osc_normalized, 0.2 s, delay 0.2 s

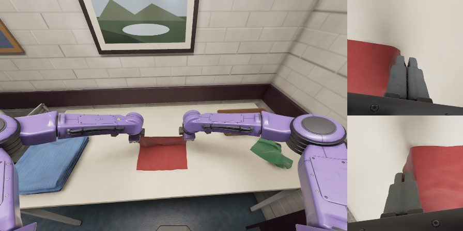R 560 -65 132, 35 7 -93, -93 -7 -36, 2. L 551 209 128, 34 20 -92, 93 7 36, 6. Base. Head 0 43. Camera 131 0 692, 73 0 -68, 0 -100 0

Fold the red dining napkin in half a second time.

[-0.123, -0.004, -0.102, 0.011, -0.178, 0.000, 1.00, -0.105, -0.006, -0.097, 0.010, -0.173, -0.013, 1.00, 0.000, 0.000, 0.000, 0.000, 0.000]
